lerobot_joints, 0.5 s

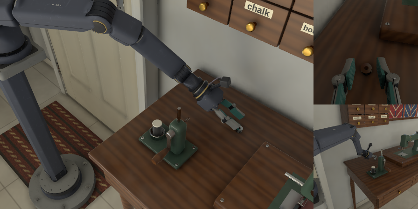R joints -29 82 16 60 44 -33 134, 725 376 45, 84 22 -50, 26 -97 1, 36. Camera 963 -239 767, -47 50 -73, 73 68 -1
{"j1.pos": -29.4, "j2.pos": 82.0, "j3.pos": 16.2, "j4.pos": 59.5, "j5.pos": 43.9, "j6.pos": -32.9, "j7.pos": 134.4, "grip.pos": 38}

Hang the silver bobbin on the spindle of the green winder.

{"j1.pos": -30.0, "j2.pos": 87.6, "j3.pos": 15.9, "j4.pos": 51.6, "j5.pos": 45.1, "j6.pos": -30.7, "j7.pos": 132.2, "grip.pos": 34}
